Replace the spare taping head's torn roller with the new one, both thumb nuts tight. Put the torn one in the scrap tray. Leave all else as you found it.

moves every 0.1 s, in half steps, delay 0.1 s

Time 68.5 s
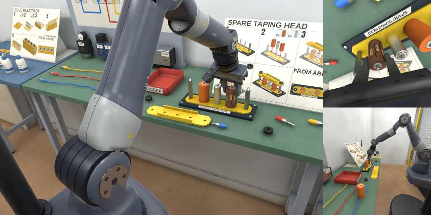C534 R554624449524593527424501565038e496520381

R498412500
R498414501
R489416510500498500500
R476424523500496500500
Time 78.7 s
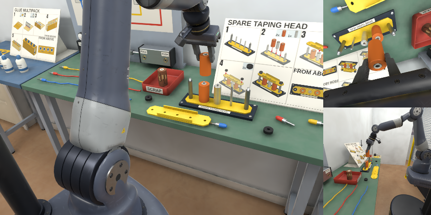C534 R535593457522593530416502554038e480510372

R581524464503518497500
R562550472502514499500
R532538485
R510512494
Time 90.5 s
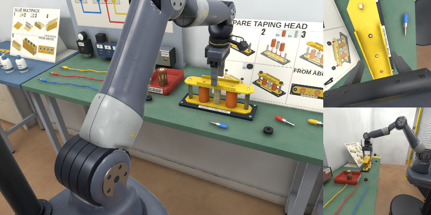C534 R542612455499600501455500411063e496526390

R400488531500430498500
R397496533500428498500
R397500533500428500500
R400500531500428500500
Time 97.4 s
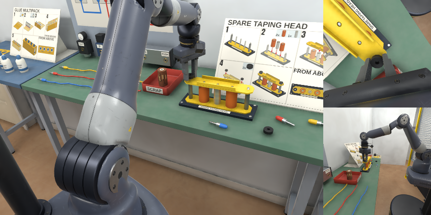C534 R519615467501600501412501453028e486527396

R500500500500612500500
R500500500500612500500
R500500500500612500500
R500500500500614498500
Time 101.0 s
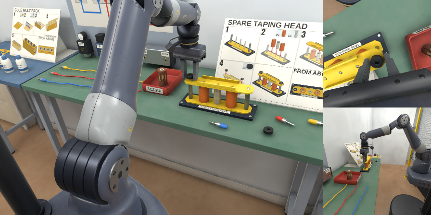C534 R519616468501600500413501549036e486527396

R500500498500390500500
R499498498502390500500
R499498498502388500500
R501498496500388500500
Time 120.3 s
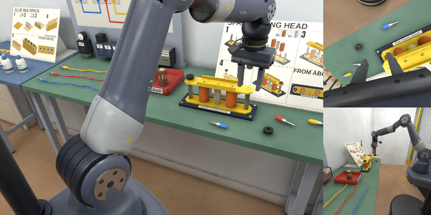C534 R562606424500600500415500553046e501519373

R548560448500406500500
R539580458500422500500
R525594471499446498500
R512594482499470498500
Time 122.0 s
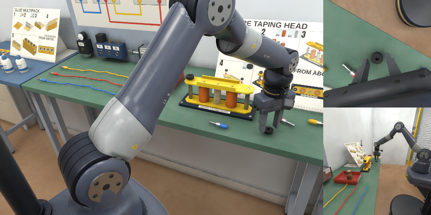C534 R575638411501600500404501472040e516531374

R498512500
hold
hold
R499498498500500500460
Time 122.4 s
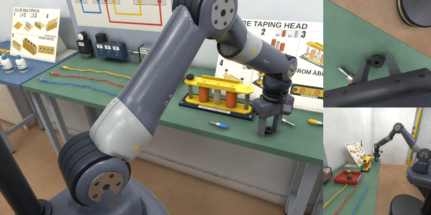C534 R575641411501600500404501472040e518532375

hold
hold
hold
hold
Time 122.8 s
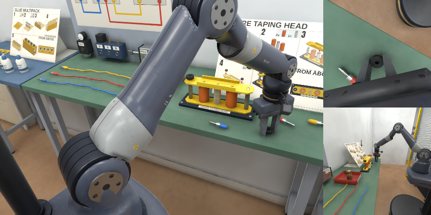C534 R575641411501600500404501472029e517532375

hold
R500462500
R500424502500496500500
R497404505500486500500
R495404513500476500500
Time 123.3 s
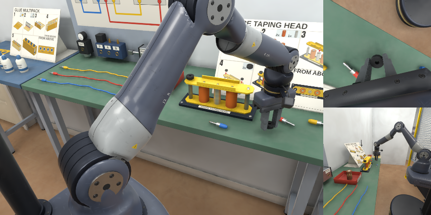C534 R575633411501600500404501471028e515529373

R492406523500460500500
R491416531500446500500
R490438535500438500500
R487458536500434500500
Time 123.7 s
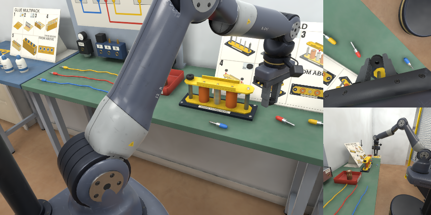C534 R574613416501600500417501445028e509523372

R487474538500434500500
R487484538500434500500
R487494536500434500500
R489498536500434500500
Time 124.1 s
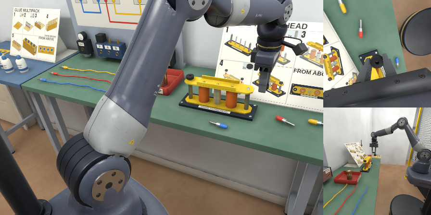C534 R571607424502600499454500411028e507523375

R487498536502434500500
R487498536502434500500
R487502536500432500500
R487506536500434500500
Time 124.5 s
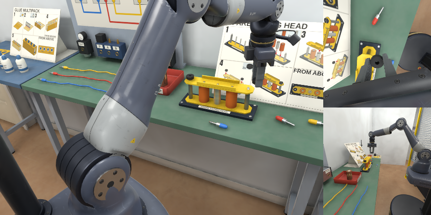C534 R568607432501600500502500400028e506526379

R487518536500436500500
R488530532500440500500
R494522517502464500500
hold
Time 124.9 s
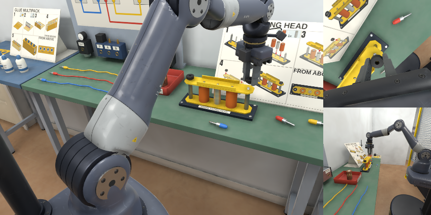C534 R566611440501600499549499413028e507530385

hold
R500496498500500500500
R500498500
hold
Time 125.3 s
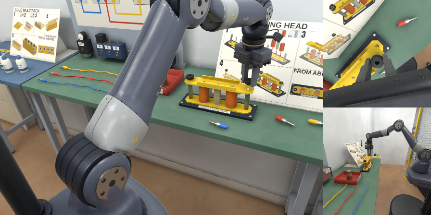C534 R566612441501600500553500415028e507530385

hold
hold
R499506498
R499516496
R499518496
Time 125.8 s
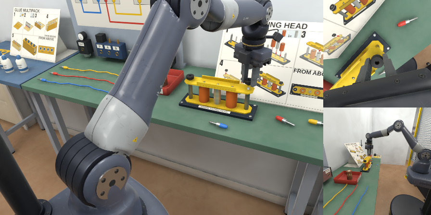C534 R566612441501600500553499415028e507530385

R499514498
hold
R499502498
hold
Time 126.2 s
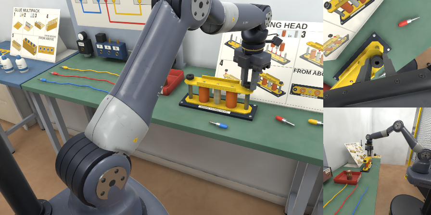C534 R566615441501600500553499415028e508531385

hold
R499502498500546500500
R499502498500594500500
R499502498500610500500
R499502498500610500500
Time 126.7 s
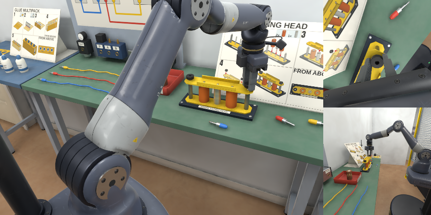C534 R566615441501600500511500401028e508531385

R499502498500610500500
R499502498500612500500
R499502498500612500500
R499500498500612500500
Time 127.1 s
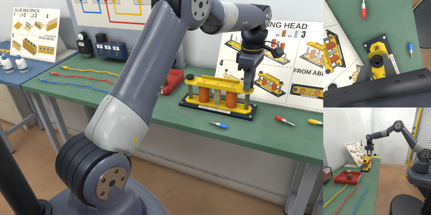C534 R566615441501600500435501424028e508531385

R499500498500614500500
R499500498500610500500
R499500498500610500500
R499500498500610500500
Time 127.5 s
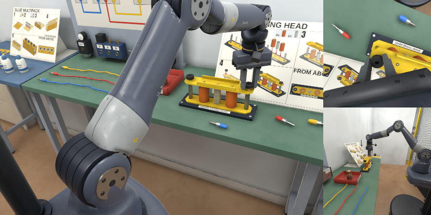C534 R566615441501600500400501499028e508531385

R499500498500612500500
R499500498500610500500
R499500498500610500500
R499500498500612500500
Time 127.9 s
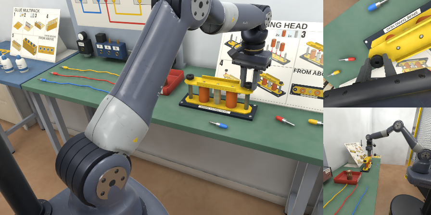C534 R566615441501600500432501573028e508531386

R499500498500610500500
R499500498500610500500
R499500498500610500500
R499500498500612500500
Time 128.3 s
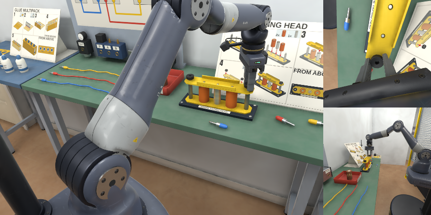C534 R566615441501600500509500600028e508531386

R499500498500610500500
R499500498500612500500
R499500498500612500500
R499500498500610500500
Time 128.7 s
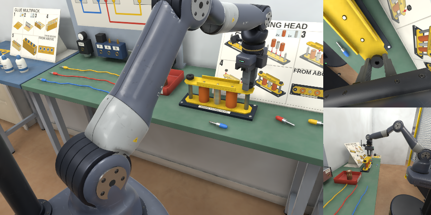C534 R566616441501600500580499560028e508531386

R499500498500612500500
R499500498500612500500
R499500498500612500500
R499500498500604500510
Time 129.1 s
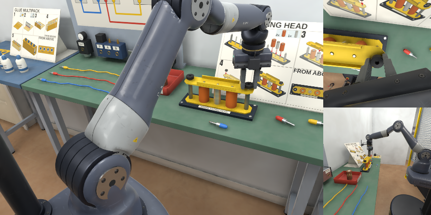C534 R566616441501600500598499480028e508531386

R499500498500562500508
R499500498500522500500
hold
R499496498500492500500
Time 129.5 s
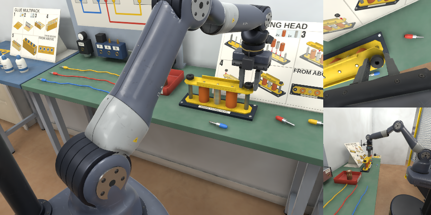C534 R566616441501600500583499444036e508531386

R500496498500452500500
R500498498500412500500
R499500498500394500500
R498498500502390500500
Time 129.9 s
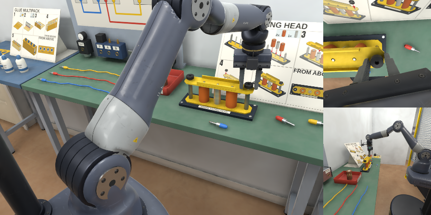C534 R566616441501600500597499475036e508531386

R498496500502388500500
R500498498500388500500
R499498498500388500500
R499498498500388500500
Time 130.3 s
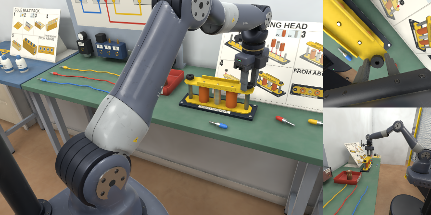C534 R566616441501600500577499564036e508531386

R499498498502390500500
R499500498502392500500
R500498498500390500500
R500498498500388498500
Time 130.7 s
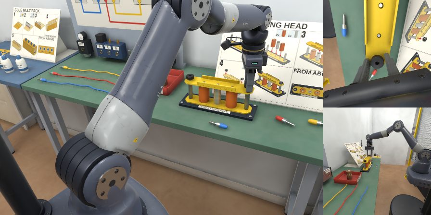C534 R566616441501600500505500600036e508531385

R499498498500388500500
R499498498500390500500
R499498498500390500500
R499498498500388500500
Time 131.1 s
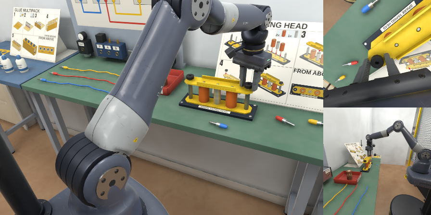C534 R566616441501600500428501570036e508531386

R499498498500390500500
R500498498500390500500
R500498498500390500500
R499500498500388500500
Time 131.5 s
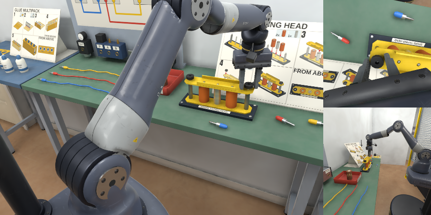C534 R566616441501600500400501493036e508531386

R499500498500390500500
R498498500500388500500
R499498498502390500500
R499498498502390500500
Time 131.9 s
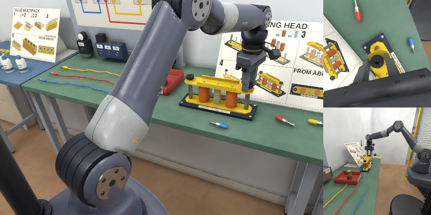C534 R566616441501600500438500421036e508531386

R500498498500390498500
R500498500500388498500
R499498498500388500500
R499498498500398500500
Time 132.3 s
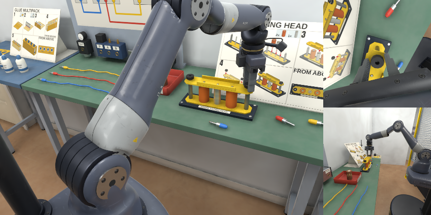C534 R566616441501600500518500402036e508531386

R499498498500438500500
R499498498500478500500
hold
R500498498500500500464
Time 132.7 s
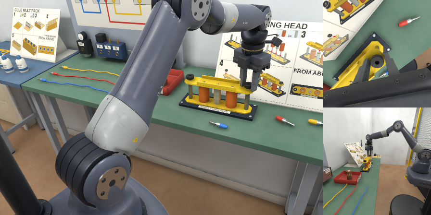C534 R566616441501600500554499416036e508531386

hold
hold
hold
hold
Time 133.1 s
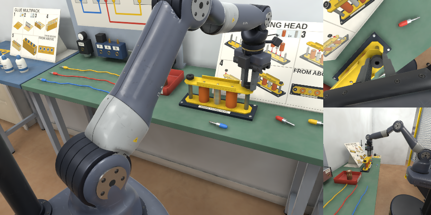C534 R566616441501600500554499416027e508531386

hold
R499498498502546500500
R499498498502594500500
R499498498500610500500
R499498498500610500500
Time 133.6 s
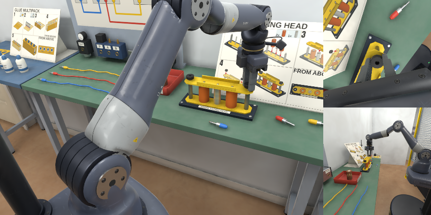C534 R566616441501600500511500401027e508531386

R499498498500610500500
R499498498500612500500
R499498498500612500500
R499498498500610500500
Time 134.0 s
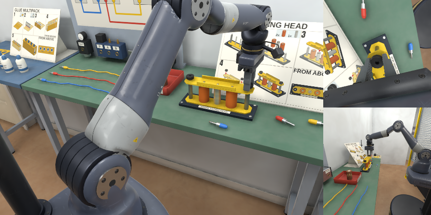C534 R566616441501600500434501425027e508531386

R499498498500608500500
R499498498500612500500
R499498498500610500500
R499498498500610500500
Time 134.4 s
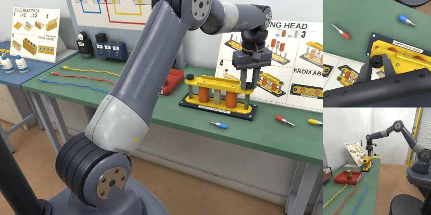C534 R566616441501600500401501489027e508531385

R499498498500610500500
R499498498500610500500
R499498498500610500500
R499498498500612500500
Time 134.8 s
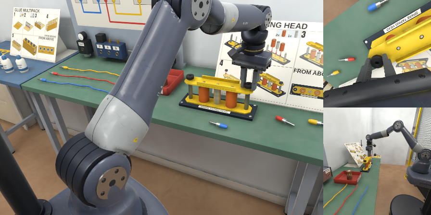C534 R566616441501600500432501573027e508531385

R499498498500612500500
R499498498500612500500
R499498498500610500500
R499498498500610500500
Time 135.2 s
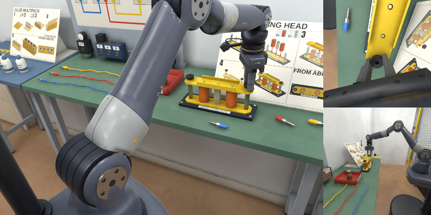C534 R566616441501600500509500600027e508531385

R499498498500612500500
R499496498500610500500
R499496498500610500500
R499496498500610500500
